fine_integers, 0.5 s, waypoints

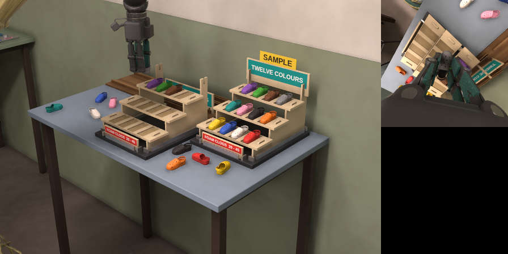R 671 -227 225, 0 -1 -100, 87 49 0, 26. Base. Camera -283 -1617 793, 58 69 -43, 76 -65 -2
67106,-22704,22471,15785,27075,-92,2576,0,0,0

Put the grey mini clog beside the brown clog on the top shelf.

71341,-28885,23026,6985,30665,199,2297,-6,3,1
